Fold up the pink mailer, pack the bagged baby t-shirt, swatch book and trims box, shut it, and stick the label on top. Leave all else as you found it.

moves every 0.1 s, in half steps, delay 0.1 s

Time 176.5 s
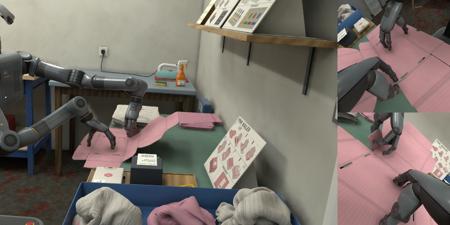C515 R430654653504600500600496502096t517491622i529606623m506607625r482607621e346636589 L459644694495594533512467594028t518461621i525441623m506393624r486442619e383591724

Rm500496501 Lt501496499i500505498r501510495
L499502503i499507497
L494502501502498499500i499508497
L483504498503494496500
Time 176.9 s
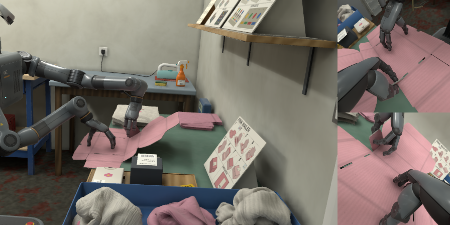C515 R430654653504600500600496503096t517491622i529606623m506607625r482607621e346636588 L459644694495594533512468594027t518461621i525442622m506393624r487443617e383591724

Rt501501500 L474508493502492490500t500495498i499508497r501507497
L468516490501490484500t500494498r500504498
Rm500497500 L462522488500490479500
L464528487501490477500
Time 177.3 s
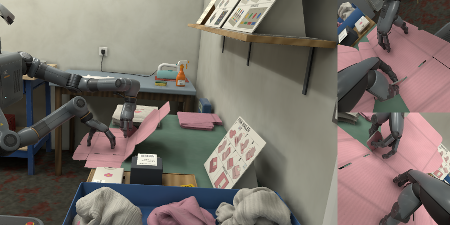C515 R430654653504600500600496503096t517491622i529606623m506606625r482607621e346636588 L453646692503594534503466594026t517463622i524446621m506393624r487448615e379599734

Rm500497501 L469532485500492478500t501493498i500506498r500503498
R501508497t502501501m500497501 L477534487500494482500i499507497r500504498
R501504497 L485534490500496487500r500504497
R500494496m500498501 L494528492m500500501
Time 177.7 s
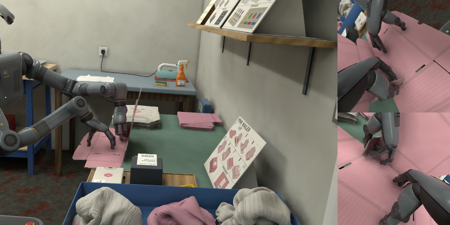C515 R430654653504600500600496503096t517491622i529606623m506607625r482607621e347636589 L448651690517593534492467594026t517463622i524447621m506394624r487452613e370608744

R501482497 L496530497t500492497
R504478500t500498500m500501500 L497530499i499507496r500501500
R504484500t499496499m500502499 L496530502
R505492502 L496530505
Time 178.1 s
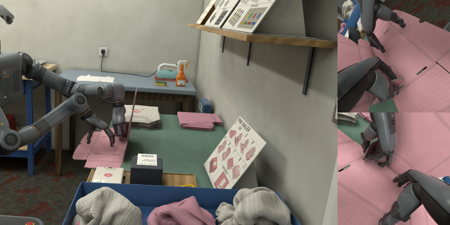C515 R430650653503600500600497502096t518490622i529606623m506605625r482607621e348636589 L448651688519593532491469595024t517464622i524448620m506400625r487454611e368610746

Rt499497500
hold
L497528504
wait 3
R506506499
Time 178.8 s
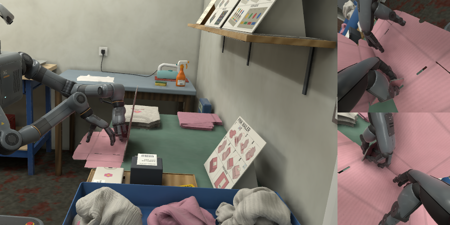C515 R430649653503600500600497502096t517487622i529606623m506607624r482607621e348636589 L448652688520593531491470595024t517464622i524448620m506399624r487454611e368611746

R508508498
hold
hold
hold
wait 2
